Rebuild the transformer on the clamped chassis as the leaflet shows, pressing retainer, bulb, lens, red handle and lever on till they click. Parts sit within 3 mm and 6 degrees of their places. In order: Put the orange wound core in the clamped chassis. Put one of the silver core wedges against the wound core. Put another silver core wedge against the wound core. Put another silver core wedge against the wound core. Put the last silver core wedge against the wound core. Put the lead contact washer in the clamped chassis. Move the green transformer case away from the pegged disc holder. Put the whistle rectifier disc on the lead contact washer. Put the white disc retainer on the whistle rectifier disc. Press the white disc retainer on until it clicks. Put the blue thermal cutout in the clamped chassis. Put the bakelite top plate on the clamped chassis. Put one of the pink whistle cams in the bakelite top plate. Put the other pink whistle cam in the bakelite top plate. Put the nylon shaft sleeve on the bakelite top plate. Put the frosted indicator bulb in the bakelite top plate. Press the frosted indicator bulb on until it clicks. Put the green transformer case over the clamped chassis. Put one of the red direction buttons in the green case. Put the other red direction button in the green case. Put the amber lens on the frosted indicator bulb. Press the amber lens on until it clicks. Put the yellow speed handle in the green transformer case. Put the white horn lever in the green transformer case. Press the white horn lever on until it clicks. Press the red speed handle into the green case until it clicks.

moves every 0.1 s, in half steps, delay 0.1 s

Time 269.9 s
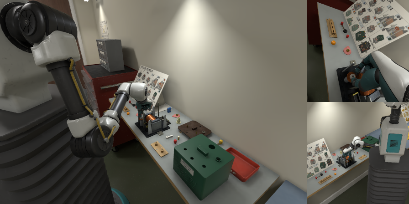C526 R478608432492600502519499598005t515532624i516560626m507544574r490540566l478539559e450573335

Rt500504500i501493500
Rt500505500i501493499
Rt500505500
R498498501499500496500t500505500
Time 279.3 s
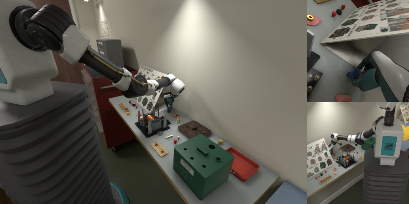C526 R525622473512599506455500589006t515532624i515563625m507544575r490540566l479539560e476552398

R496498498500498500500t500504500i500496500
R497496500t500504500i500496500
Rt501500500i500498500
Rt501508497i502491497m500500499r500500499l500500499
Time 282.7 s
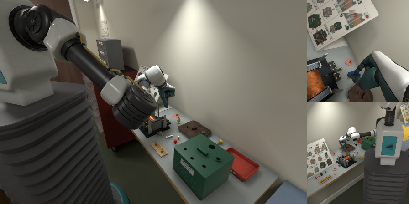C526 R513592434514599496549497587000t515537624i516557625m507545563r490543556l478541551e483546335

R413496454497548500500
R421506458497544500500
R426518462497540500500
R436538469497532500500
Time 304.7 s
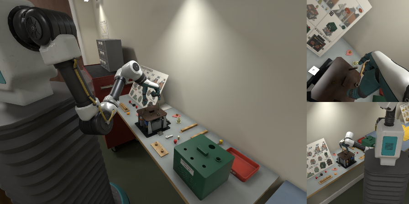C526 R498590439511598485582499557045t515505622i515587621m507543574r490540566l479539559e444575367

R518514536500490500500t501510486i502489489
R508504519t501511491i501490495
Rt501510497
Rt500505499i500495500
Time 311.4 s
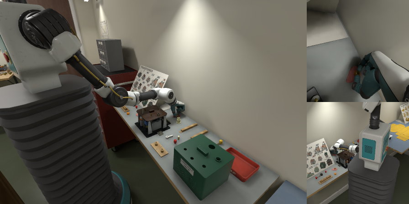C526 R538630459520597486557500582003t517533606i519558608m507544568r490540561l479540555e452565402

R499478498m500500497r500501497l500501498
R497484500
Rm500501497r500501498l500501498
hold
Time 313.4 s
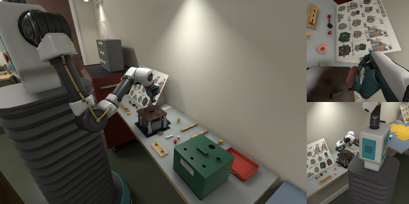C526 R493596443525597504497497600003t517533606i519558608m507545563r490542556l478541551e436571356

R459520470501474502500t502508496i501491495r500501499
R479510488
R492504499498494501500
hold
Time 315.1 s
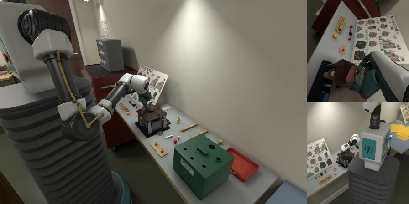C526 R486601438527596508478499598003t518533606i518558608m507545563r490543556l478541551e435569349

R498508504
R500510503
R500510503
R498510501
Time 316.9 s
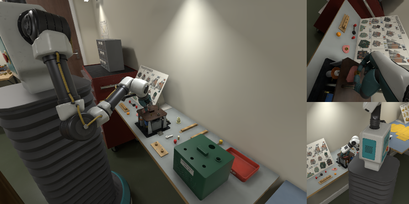C526 R486606438529596507476500597003t518533606i518558608m507545563r490543556l478541551e432571351

R498494501t500501499i500498499
Rt500498500i500501500
Rt500496500i500503500
R500492503t500495501i500504499
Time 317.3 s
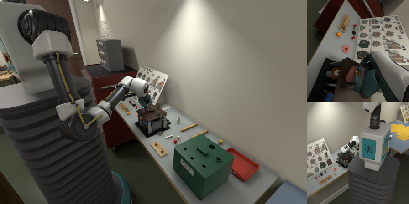C526 R486605438529596507476500597006t518531606i518560608m507545563r490543556l478541551e432570351

R500486503t500496500
R505478507501504502500t499499500i499503500m500499504r500499502l500499502
R510472515500510503500m500500506r500498506l500499503
R521470529497520507500m500500506r500500505
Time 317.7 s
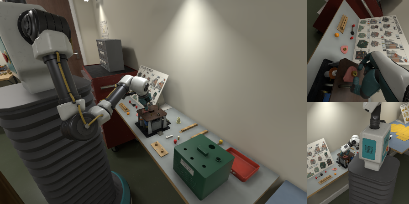C526 R487602439528596506479500598011t518528607i518564608m507544567r490541559l478541553e434570352

R526474540498528511500t500499500i500503500m499500506r500499503l501499505
R525482539500526510500m499499505r500500502
R518488529499520506500r500500502l500499504
R508492514m500500502r500500502l500500502
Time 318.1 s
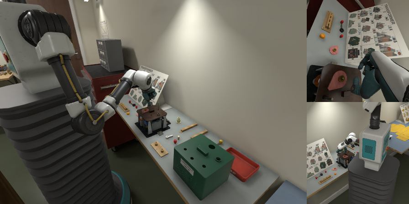C526 R491598445523597502494499600013t517527606i518567608m506543573r490541562l479539558e435573362

R501496504498504501500r500500502
Rr500500502
R498498501
Rr500499501
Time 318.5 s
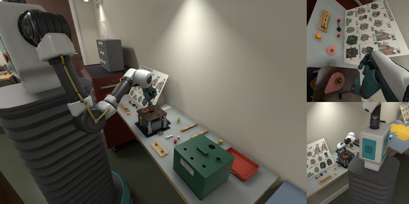C526 R492598446522598500497500600013t517527607i518567608m506543574r490541565l478540559e435574366

Rr500499501 B496502505
B486507519
B472513537
B462517550
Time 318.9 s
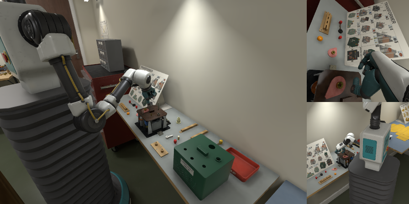C526 R486599450521598501492500600014t518527607i518567608m506543574r490540566l478540559e431574366

B460518552
B465516545
B479509527
hold
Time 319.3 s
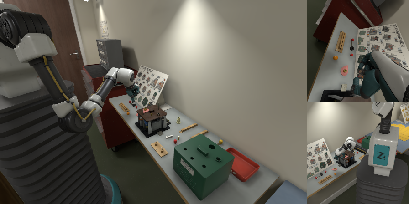C526 R463597454522597505480500598013t518527607i518567608m506543574r490540566l478540559e422574366

hold
hold
hold
hold
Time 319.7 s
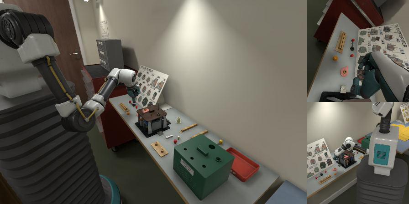C526 R466598456521598504480500598013t518527607i518567608m506543574r490540566l478540559e423574366

R488492496502500499500
hold
hold
hold
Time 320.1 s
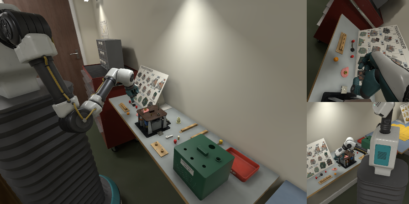C526 R465598455522598505480500598013t518527607i518567608m506543574r490540566l478540559e422574366

hold
R500508507500506503500
R502520513499516506500
R508538521500530510500
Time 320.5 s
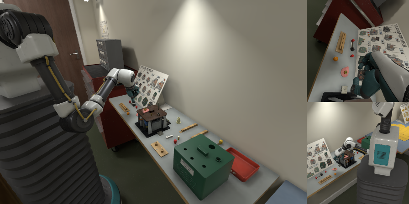C526 R465600456520598503485500599013t518527607i518567608m506543574r490540566l478540559e421574367

R512554531499540513500
R515566536502546516500
R517570537502550516500
R517568534503550515500
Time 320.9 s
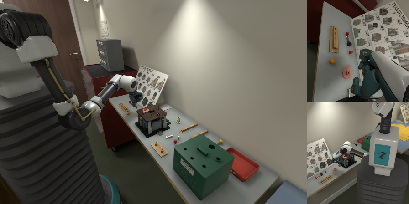C526 R468613462509600499515499599013t518527607i518567608m506543574r490540566l478540559e415576376

R516562533503546515500
R512548524504536512500
R507532517502524506500
R503514508501512502500
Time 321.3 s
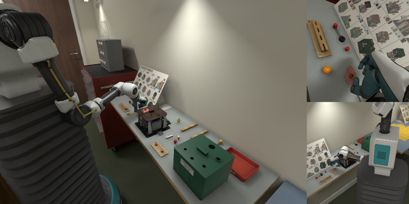C526 R471623467500600500538500592013t518527607i518567608m506543574r490540566l478540559e413576382

hold
hold
hold
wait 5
R499504498
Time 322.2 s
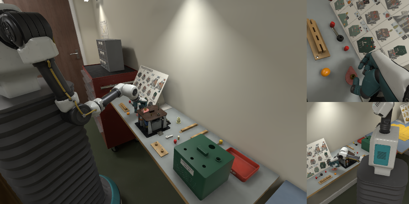C526 R471624467500600500541500591013t518527607i518567608m506543574r490540566l478540559e413576383

R499512496
R499524496
R499530496t500505500i500495500
R499528498
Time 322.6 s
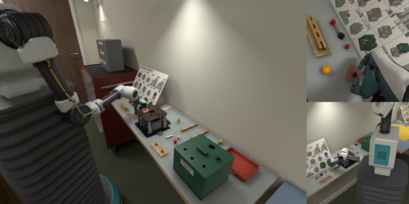C526 R471629467500600500541500591012t518528607i518566608m506543574r490540566l478540559e413576382

R499518498i500495500
R498506501t500502500i501495500
Ri501495500
R498498501t500502500i501495500
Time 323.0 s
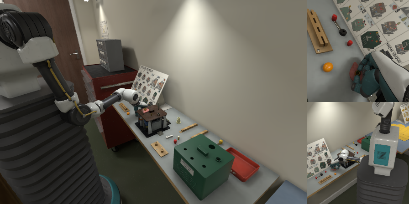C526 R471631466500600500541500591005t518532607i518560608m506543574r490540566l478540559e412576383

Rt500500499i500499499
Rt500503497i500496497m500500498r500500498l501500499
Rt501507496i501493496m500500497r500500497l501500497
Rt501508496i501493496m500500497r500500497
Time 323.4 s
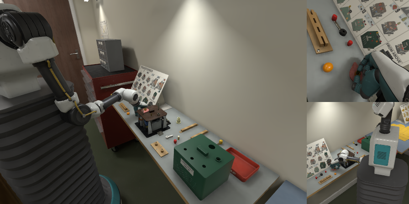C526 R471631466500600500541500591003t518533605i518559607m506544572r490540564l479540558e413576383

Rt501508497i502491496m500500497r500500497l500500498
R497490500m500500497r500500497l500500498
R497484500m500500497r500500497l500500498
R498478501m500500497r500500497l501501498
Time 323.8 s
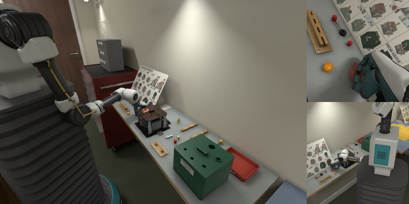C526 R471630466500600500541500591003t518533606i519559608m506544569r490540561l479540555e412576383

R498480501
R498484501i501491495m500500497r500501497l500501498
hold
Rm500500497l500501498
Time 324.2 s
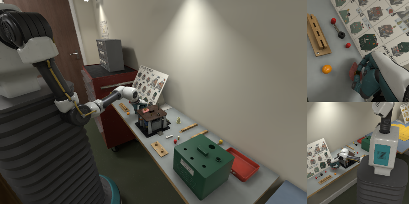C526 R471628466500600500541500591003t518534606i519559608m506544565r490540558l479541553e412576382

hold
Rm500501499r500501499l500501499
R503488500500498500500
R509474499500490500500
R519448499502478499500r499502499
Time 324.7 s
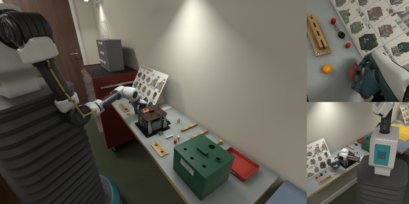C526 R472627466500600500540500592003t518533606i518559608m506544563r490542556l478542551e414576382

R531422495502464499500
R540402491502452499500
R544398486500446500500
R546408468501444502500
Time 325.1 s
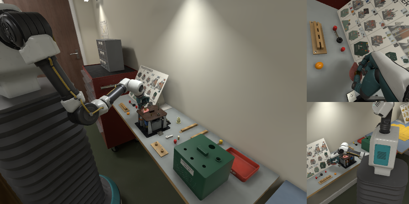C526 R477614465501600501520499598003t518533606i518559608m506545563r490543556l478542551e425574379

R544432442503442500500
R545454414503440500500
R544472396501438502500
R543480388501438502500
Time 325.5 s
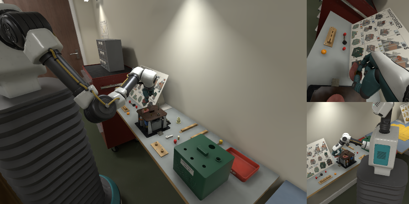C526 R488599453501600503474498597003t518534606i518559608m506545563r490543556l478542551e454556361

R543484384501438502500
R534488395502440503500
R518500408502440503500
R501510433501450502500
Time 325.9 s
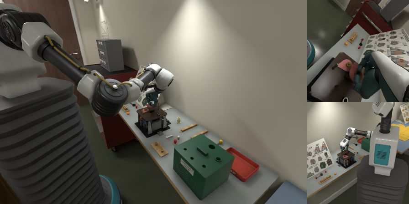C526 R495597433500600504440497580003t518533606i518559608m506545563r490543556l478542551e464542351

R489516456501462502500
R487514478498478501500
R490506493498490501500
R496500498
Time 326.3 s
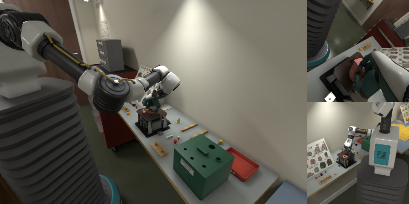C526 R494600423497600504420495560003t518533606i518559608m506545563r490543556l478542551e465541351

hold
hold
hold
R497502502
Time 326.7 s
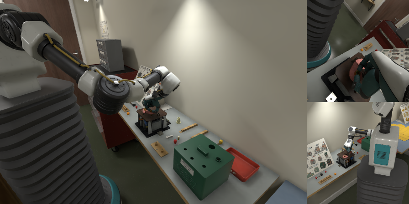C526 R494600423497600504420495560003t518533606i518559608m506545563r490543556l478542551e465541351

R497506502
R498508501
R498508501
R497508500
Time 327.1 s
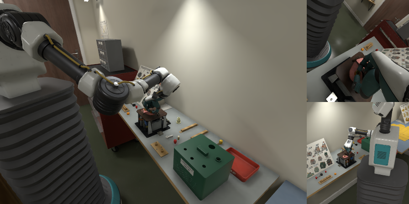C526 R494602423497600504420495560003t518533606i518559608m506545563r490543556l478542551e464542352

R497510500
R498510501i502490494
R498510501
R498508501
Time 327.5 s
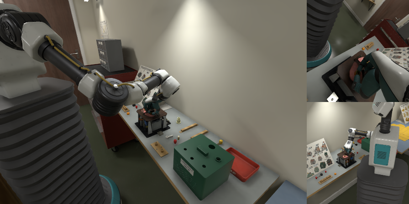C526 R494605423497600504420495560003t518533606i519559608m506545563r490543556l478542551e463544353

R497508500
hold
R497500500
R497496500
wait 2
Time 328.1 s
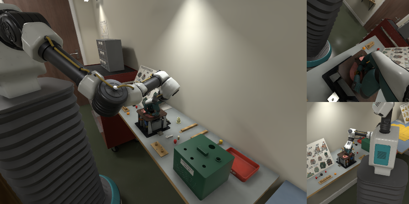C526 R494606423497600504420495560003t518533606i519559608m506545563r490543556l478542551e463545353

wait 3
Rt500505498i501494497
R498494501t500501500i500499500
R498492501t500498500i500502500
Rt500496501i500504500
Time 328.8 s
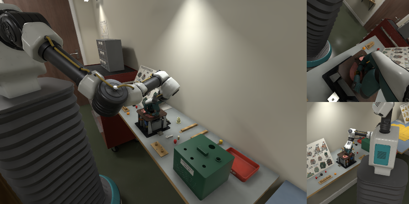C526 R494606423497600504420496560004t518533606i519559608m506545563r490543556l478542551e463545353

R497490500t500495500i500504499
R496484501t500497500i499504500m500500501r500499501l500500501
R496470505500502500500m500499505r500498504l500498503
R496460512500504500500t499499500i499503500m500500506l501497504
